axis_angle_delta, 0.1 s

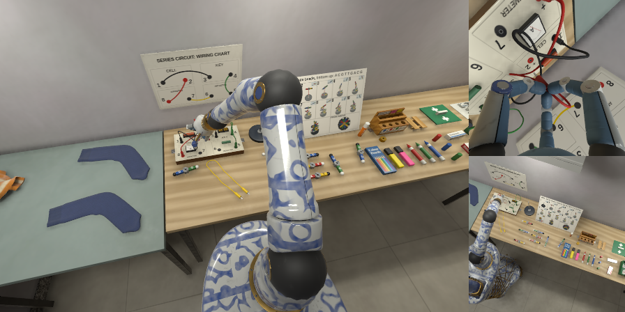R 701 128 125, 61 28 -74, 68 30 67, 5, tips 0 -11 131, 9 5 132, -9 5 132. Base. Head -14 53. Camera 12 133 813, 58 -15 -80, -24 -97 0

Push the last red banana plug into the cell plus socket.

position: -0.2 -0.3 -2.3; rotation: 0.45 0.50 0.74 0.1; gripper: 0.2; thumb: 0.0 0.0 0.0; index: -0.3 -0.1 -0.2; middle: 0.2 0.0 -0.2
base: 0.0 0.0 0.0
head: -0.1 -0.2
